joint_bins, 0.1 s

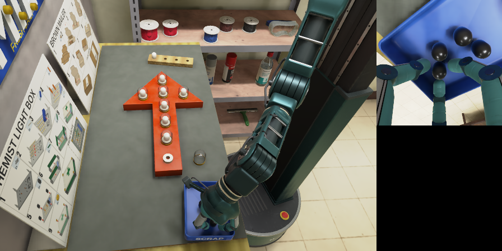R joints -43 27 68 -23 -63 -142, 482 318 43, 0 0 -100, -99 -16 0, 29, tips 0 -23 152, 20 11 152, -20 11 153. Torso joints 816. Base. Camera 679 545 751, -26 -60 -76, -94 33 6

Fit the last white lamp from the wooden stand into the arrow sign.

128 128 140 130 117 123 51 128 128 128 128 128 128 128 128 128 128 128 128 128
